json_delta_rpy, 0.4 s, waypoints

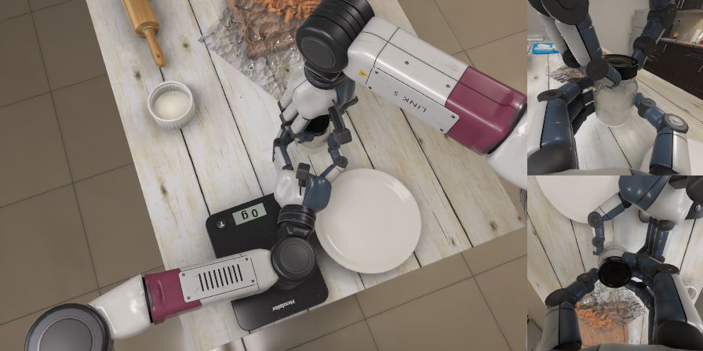R 680 -159 160, -1 0 -100, 0 100 0, 43, tips 0 -31 144, 23 18 146, 0 30 146, -23 19 146. L 673 -157 105, 84 -52 -15, -53 -85 0, 52, tips 0 34 144, 23 -36 147, 0 -35 147, -23 -34 147. Camera 407 28 830, 30 -10 -95, -35 -94 -1

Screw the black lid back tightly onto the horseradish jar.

{"right": {"position": {"x": -0.1, "y": -0.8, "z": -1.0}, "rotation": {"roll": 0.0, "pitch": 0.0, "yaw": -1.0}, "grip": 0.22, "thumb": {"thumb_x": 0.0, "thumb_y": 30.4, "thumb_z": -10.2}, "index": {"index_x": 0.0, "index_y": -15.6, "index_z": -5.7}, "middle": {"middle_x": 0.0, "middle_y": -20.6, "middle_z": -6.6}, "ring": {"ring_x": 0.0, "ring_y": -16.7, "ring_z": -6.1}}, "left": {"position": {"x": -3.1, "y": 2.9, "z": 1.3}, "rotation": {"roll": -0.2, "pitch": -0.1, "yaw": 1.0}, "grip": 0.46, "thumb": {"thumb_x": 0.0, "thumb_y": 4.3, "thumb_z": -0.1}, "index": {"index_x": 0.0, "index_y": -4.6, "index_z": 0.0}, "middle": {"middle_x": 0.0, "middle_y": -3.7, "middle_z": 0.1}, "ring": {"ring_x": 0.0, "ring_y": -3.9, "ring_z": 0.1}}}
